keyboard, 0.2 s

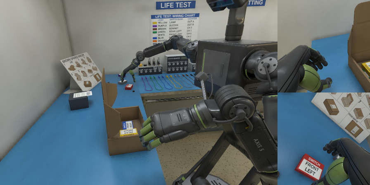R -101 401 1256, 0 100 0, -99 0 17, 88, tips 15 -5 125, 21 98 125, 4 98 125, -13 99 122, -28 99 105. L 31 288 380, -34 84 42, 93 26 25, 30, tips 15 -24 124, 21 -70 126, 4 -69 125, -13 -69 121, -27 -72 109. Base. Camera 1365, -2 38 93, 100 4 0

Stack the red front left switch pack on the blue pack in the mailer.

R> s1 x1
